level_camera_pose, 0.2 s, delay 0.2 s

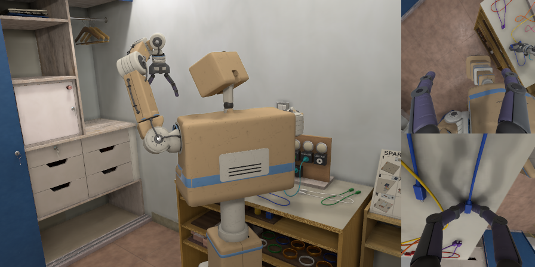R 209 724 1613, -20 97 14, -56 0 -83, 8, tips 0 -13 146, 0 12 146. L -188 153 1421, -4 99 15, 95 -1 30, 126, tips 0 75 146, 0 -74 147. Base. Camera 741, -1 23 97, 100 5 0
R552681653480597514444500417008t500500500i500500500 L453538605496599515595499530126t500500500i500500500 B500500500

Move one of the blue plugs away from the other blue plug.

R553678653480597514444500417023t500493500i500507500
